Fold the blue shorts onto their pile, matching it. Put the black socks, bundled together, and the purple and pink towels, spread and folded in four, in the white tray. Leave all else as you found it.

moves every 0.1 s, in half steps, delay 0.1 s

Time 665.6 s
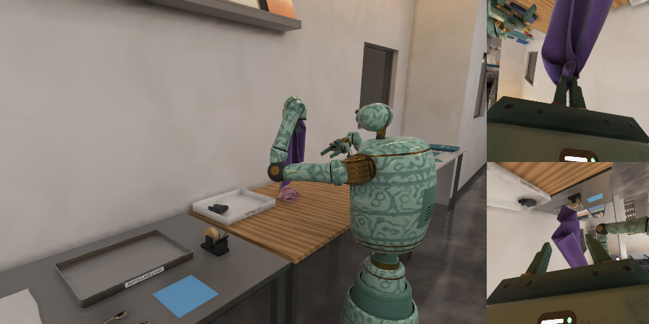C512 R617581675417537458546500411066e712612694 L567528642516534593401500517007e540577575

hold
hold
hold
hold
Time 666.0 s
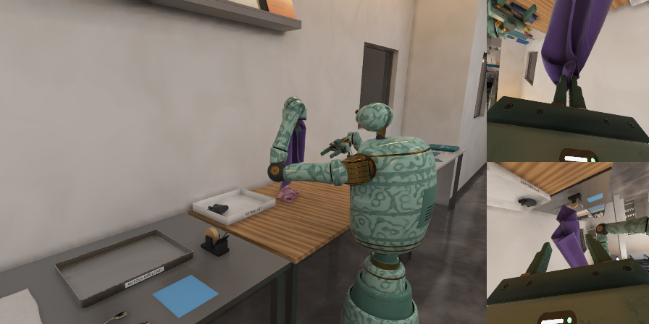C512 R617581675417537458546500411066e712612694 L567528642516534593401500517007e540577575

hold
hold
hold
hold
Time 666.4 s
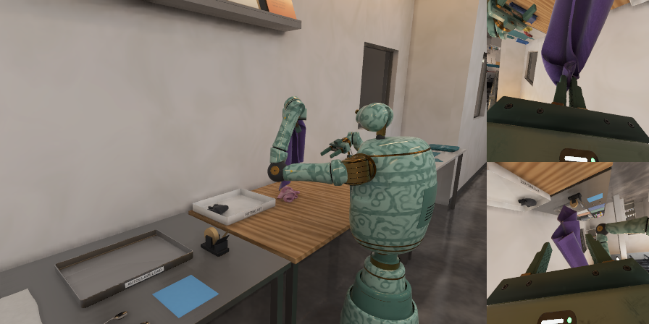C512 R617581675417537458546500411066e712612694 L567528642516534593401500517007e540577575

hold
hold
hold
hold
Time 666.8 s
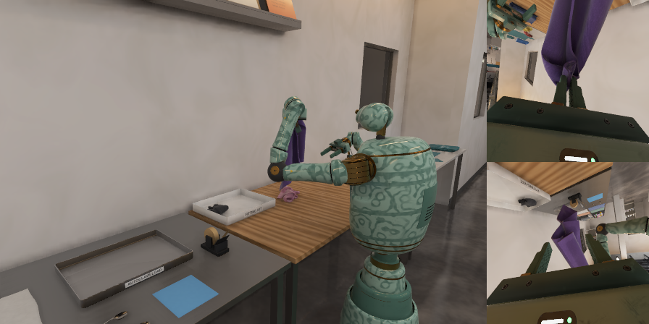C512 R617581675417537458546500411066e712612694 L567528642516534593401500517007e540577575

hold
hold
hold
hold
